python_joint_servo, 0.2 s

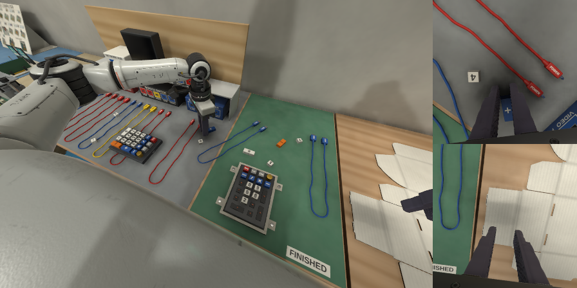R joints 98 71 -87 114 96 -98 43, 399 -335 127, 0 0 -100, 2 -100 0, 30. L joints 82 48 -87 93 -96 87 6, 495 256 14, 0 0 -100, 64 77 0, 17. Torso joints 297. Base. Head 25 52. Camera 138 32 459, 56 26 -79, 42 -91 0
right.servo_j([1.707, 1.231, -1.516, 1.991, 1.683, -1.717, 0.747])
right.gripper.move(0.030)
left.servo_j([1.424, 0.830, -1.517, 1.629, -1.676, 1.522, 0.107])
left.gripper.move(0.017)
torso.move(0.297)
base.move(0.000, 0.000, 0.000)
head.move(0.438, 0.907)

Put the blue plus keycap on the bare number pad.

left.servo_j([1.441, 0.834, -1.507, 1.639, -1.663, 1.544, 0.112])
left.gripper.move(0.000)
